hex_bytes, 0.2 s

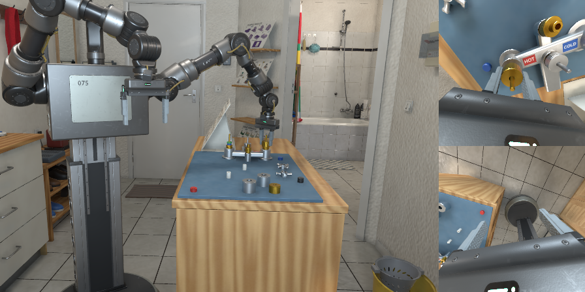R -216 148 1030, 0 100 0, -87 0 -49, 110. L 239 338 1673, 0 100 0, -81 0 59, 39. Base. Camera 1292, 1 21 98, 100 -3 0

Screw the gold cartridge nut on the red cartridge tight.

8008008008008008000008008008008007FF7F18AA800800800
